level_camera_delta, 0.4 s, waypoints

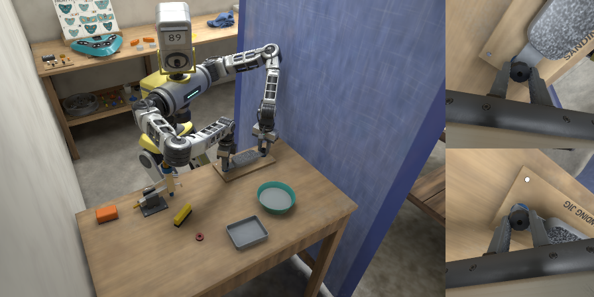R 18 932 1014, 0 100 0, 26 0 96, 28. L 195 932 1116, 0 100 0, -82 0 57, 29. Base. Camera 1801, 0 64 77, 100 -1 0

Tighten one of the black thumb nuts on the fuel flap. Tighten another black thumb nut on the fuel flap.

R499500499500558500472 L501500499500558500472 B500500500
